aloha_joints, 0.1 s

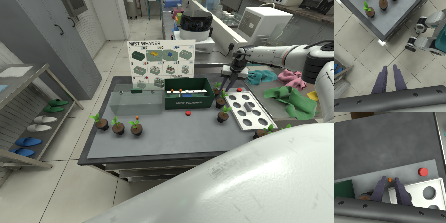R joints 93 59 -120 51 -75 61 -150, 532 -606 35, 13 -11 -98, -64 -77 0, 30. L joints 105 81 -72 123 111 -115 -10, 311 360 291, 0 0 -100, -84 -54 -1, 20. Torso joints 367. Base. Head -23 52. Camera 140 -29 529, 57 -24 -78, -39 -92 0
[1.829, 1.410, -1.258, 2.147, 1.934, -2.012, -0.172, 0.15, 1.615, 1.030, -2.102, 0.883, -1.317, 1.057, -2.626, 0.24, 0.367, 0.000, 0.000, 0.000, -0.396, 0.899]

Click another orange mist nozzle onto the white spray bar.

[1.828, 1.410, -1.258, 2.147, 1.934, -2.012, -0.171, 0.15, 1.601, 1.026, -2.100, 0.880, -1.314, 1.044, -2.626, 0.24, 0.367, 0.000, 0.000, 0.000, -0.394, 0.899]
